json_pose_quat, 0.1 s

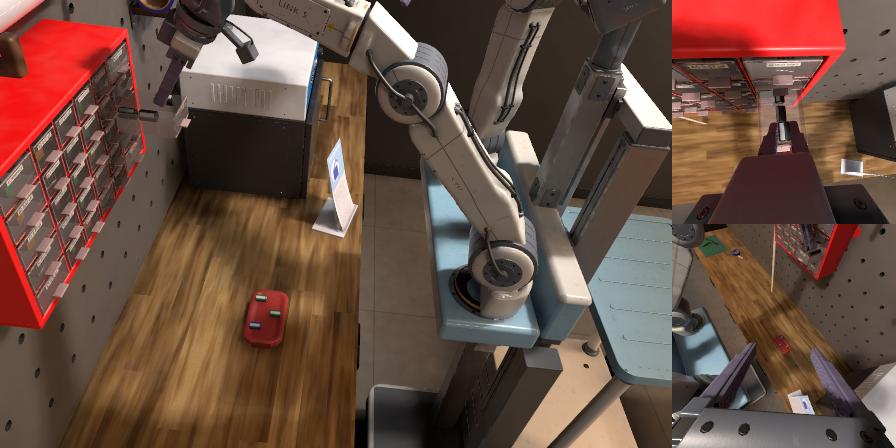R 508 -261 776, 42 54 -73, 79 -61 -1, 80. L 861 75 684, 46 -12 -88, 0 -99 13, 17. Camera 581 851 1129, -2 -75 -66, -99 -6 10
{"right": {"position": [0.508, -0.261, 0.776], "rotation": [0.163, -0.836, -0.408, -0.328], "gripper": 0.080}, "left": {"position": [0.861, 0.075, 0.684], "rotation": [0.064, 0.970, 0.014, 0.235], "gripper": 0.017}}

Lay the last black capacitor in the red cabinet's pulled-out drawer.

{"right": {"position": [0.508, -0.261, 0.777]}, "left": {"position": [0.861, 0.076, 0.659], "gripper": 0.012}}
